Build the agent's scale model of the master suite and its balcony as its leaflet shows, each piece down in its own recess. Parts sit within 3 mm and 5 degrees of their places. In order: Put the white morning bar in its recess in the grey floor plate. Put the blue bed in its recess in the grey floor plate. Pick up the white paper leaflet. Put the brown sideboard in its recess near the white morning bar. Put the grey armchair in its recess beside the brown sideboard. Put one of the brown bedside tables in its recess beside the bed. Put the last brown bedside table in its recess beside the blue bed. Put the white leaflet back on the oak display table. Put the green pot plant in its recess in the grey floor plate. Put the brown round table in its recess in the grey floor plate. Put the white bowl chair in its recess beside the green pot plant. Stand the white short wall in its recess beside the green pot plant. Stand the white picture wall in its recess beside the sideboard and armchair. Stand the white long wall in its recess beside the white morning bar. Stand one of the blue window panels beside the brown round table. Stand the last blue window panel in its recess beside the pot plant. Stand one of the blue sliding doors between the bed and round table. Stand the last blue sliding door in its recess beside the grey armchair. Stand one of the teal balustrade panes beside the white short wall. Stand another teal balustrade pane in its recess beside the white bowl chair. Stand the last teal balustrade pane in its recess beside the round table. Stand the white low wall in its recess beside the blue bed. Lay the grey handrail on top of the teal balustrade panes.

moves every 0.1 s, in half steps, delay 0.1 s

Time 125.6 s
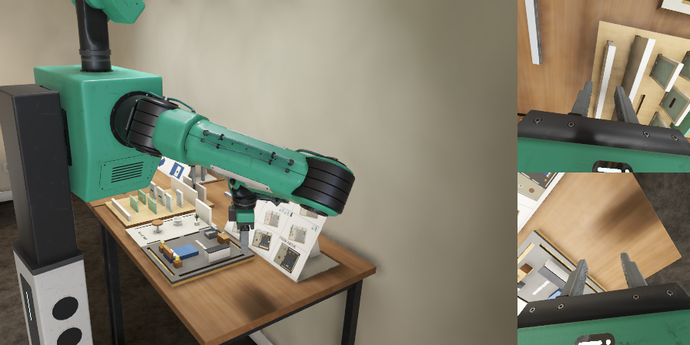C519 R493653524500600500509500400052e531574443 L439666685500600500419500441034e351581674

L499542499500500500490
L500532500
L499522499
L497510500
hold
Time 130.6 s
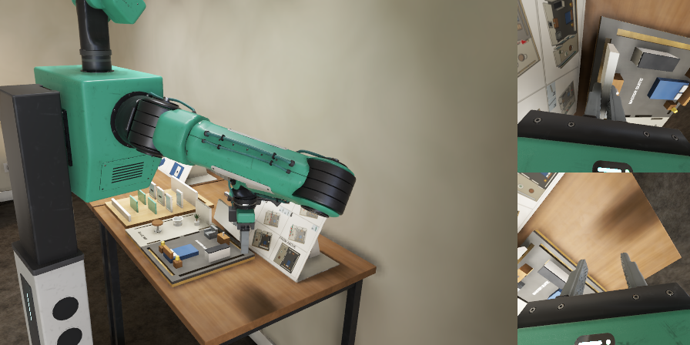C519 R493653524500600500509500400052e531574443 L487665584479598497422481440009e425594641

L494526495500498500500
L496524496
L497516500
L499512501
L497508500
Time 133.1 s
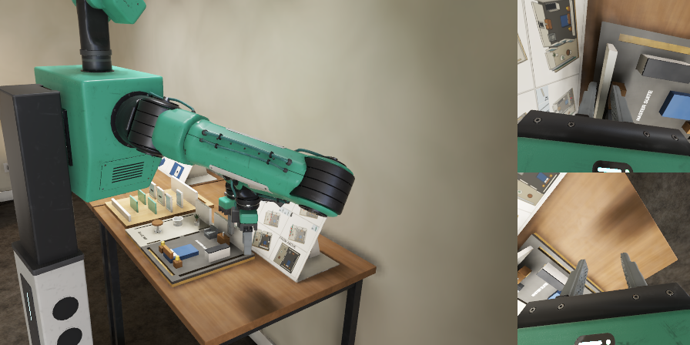C519 R498653519500600500509500400052e528570435 L485666583501600500419501441022e416599646

R555496434 L457468567491498495512
R558498434 L447488587487498493500
R557498436499498499500 L447494590488500492500
R553502440 L448494588490500493500e404484553
R545506449 L448494586490500493500e404480548
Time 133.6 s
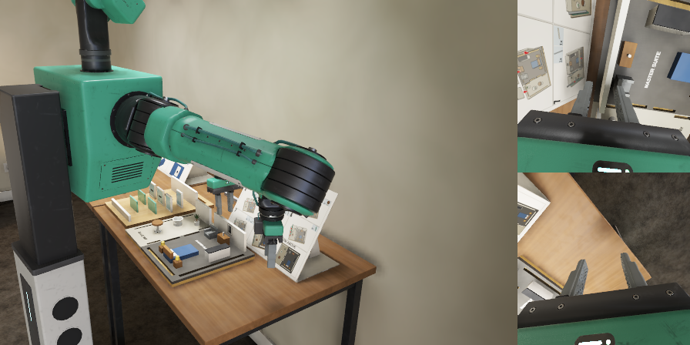C519 R514652502500600500510500400052e514560416 L472662605507599491419500441034e392595663

R526504469 L450494584490500493500e401484539
R507500490 L448494586490500493500e399484532
L448494588490500493500e402480526
L447496587490500493500e405480521
L448494586490500493500e409480513
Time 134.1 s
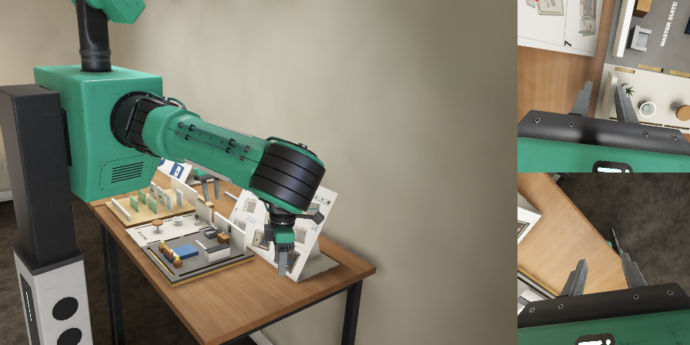C519 R518653498500600500510500400052e511559413 L458660629514597481419500441034e364590672

L448492586490500493500e414480508
L448492586491500492500e420478505
L450494587491498492500
L450494587488498492500
L450496587488500492500
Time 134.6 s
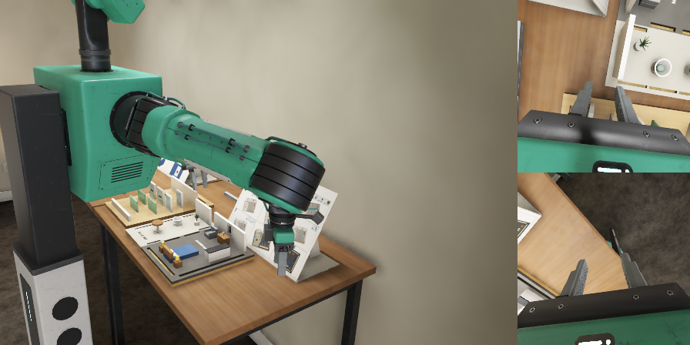C519 R518653498500600500510500400052e511559413 L444659653521594472420500440034e341585672

L447500587490500493500
L451506583490500493500
L462520565491500492500
L473528543493500493500
L485520522496500496500
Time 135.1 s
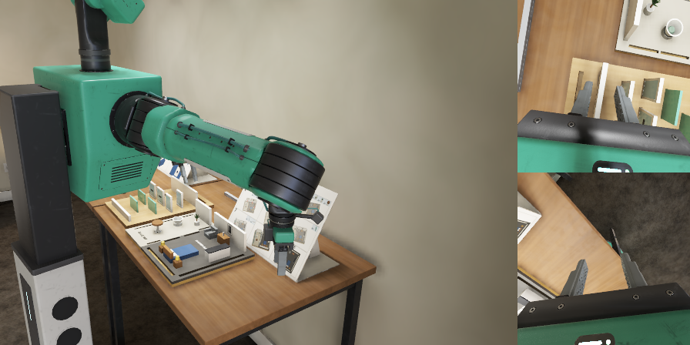C519 R518653498500600500510500400052e511559413 L433662672527589464419500441034e332584670

hold
hold
hold
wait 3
L500498497
hold
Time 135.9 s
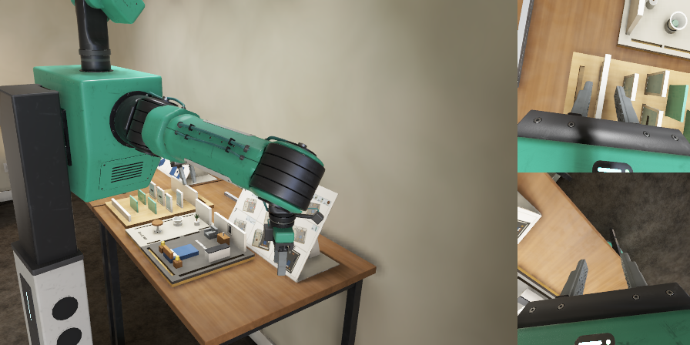C519 R518653498500600500510500400052e511559413 L432664674528588462419500441034e331585670

hold
hold
L499516499
L499532499e517510502
L499542499
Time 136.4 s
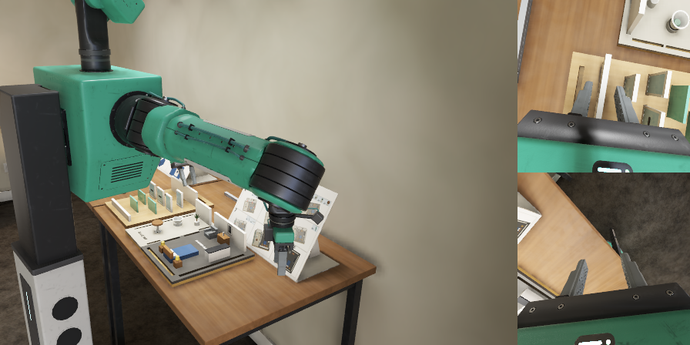C519 R518653498500600500510500400052e511559413 L432667673528588462419500441034e332586670

L499542501500500500490
L497536500
L499524499
L499512499
hold
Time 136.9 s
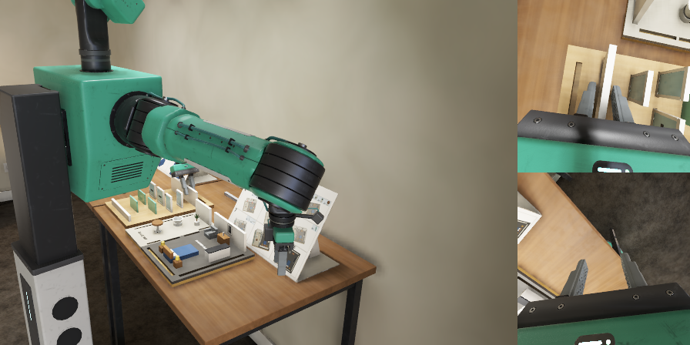C519 R518653498500600500510500400052e511559413 L432676673527588462419500441024e335590669

hold
L499498499500500500476
hold
hold
hold
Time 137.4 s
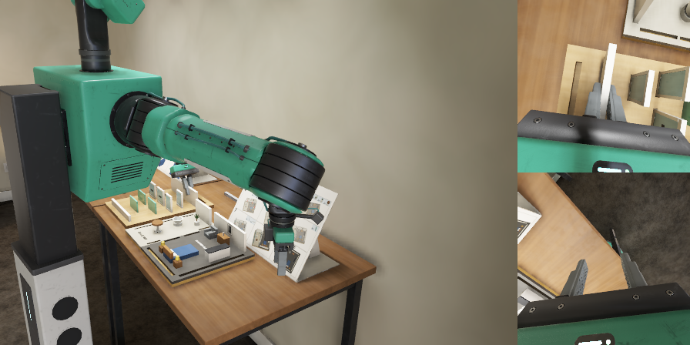C519 R518653498500600500510500400052e511559413 L432676673527588462419500441009e335590669

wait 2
L499474499
L499446499500502500500
L497420494500512500500
L498406482500522503500
L503404462500528506500e510466512
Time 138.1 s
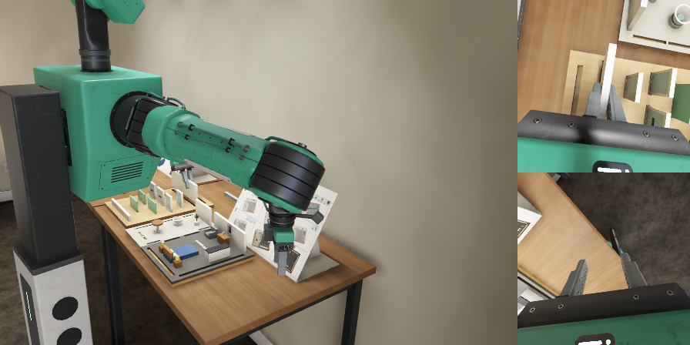C519 R518653498500600500510500400052e511559413 L432663673525588461416500446009e332584671

L508416442500530506500e515472511
L511438420499530504500e524486509
L515460405499528504500e531498507
L517478396500528503500e543506507
L517490393502528504500
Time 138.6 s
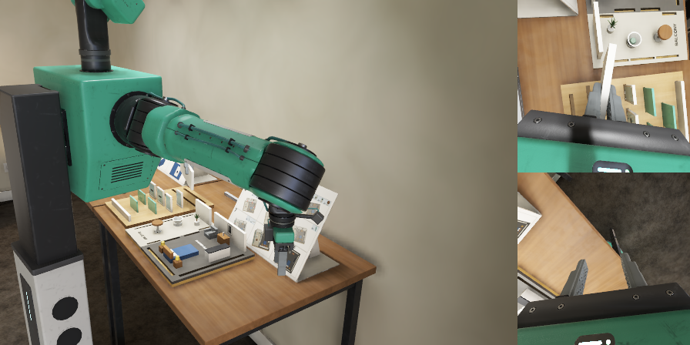C519 R518653498500600500510500400052e511559413 L435646656511589456405496468009e337580673

L516496395502528504500
R499498499 L517496396500528503500
L517498396500528503500
L516498397502528504500
L516496395502528504500e586514495
